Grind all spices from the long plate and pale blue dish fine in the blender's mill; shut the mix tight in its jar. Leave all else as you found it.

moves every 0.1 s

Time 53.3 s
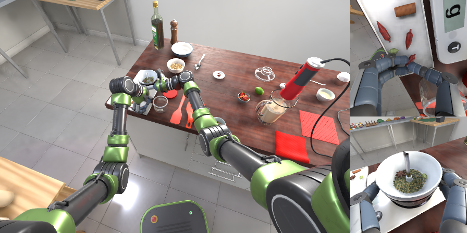C556 R466659417430535562566500575099t500443645i512559646m488559646e538632312 L461672377500600500569500573000t500507628i512491630m488494629e446644282 E491556

Lt500497499i500505498m500503499
Li500505497
Lt500500501i500504498m500501500
Lt500501501i500503498m500499501
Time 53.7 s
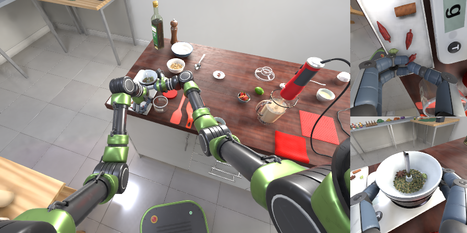C556 R466659417430535562566500575099t500443645i512559646m488559646e538632312 L461672377500600500569500573000t500507628i512492631m488495629e446644282 E491556

Lt500499500i500502499
Lt500499500
hold
L500492499
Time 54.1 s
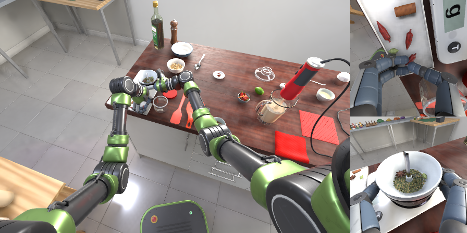C556 R466659417430535562566500575099t500443645i512559646m488559646e538632312 L461672377500600500569500573000t500507628i512491631m488495630e446644282 E491556

L500480499
L501466506
L501456516
L502450528
